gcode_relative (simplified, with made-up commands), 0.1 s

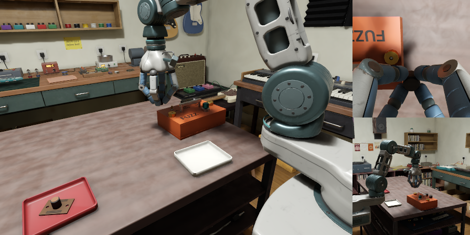R 600 100 1006, 0 0 -100, 69 72 0, 20, tips 0 -19 156, 19 0 157, 0 20 157, -19 0 157. Base. Camera 29 404 1222, 77 -50 -41, -55 -83 -3

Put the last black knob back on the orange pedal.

G91 G1 X9.7 Y-20.1 Z-2.0 A0.0 B0.0 C0.0 S4.8
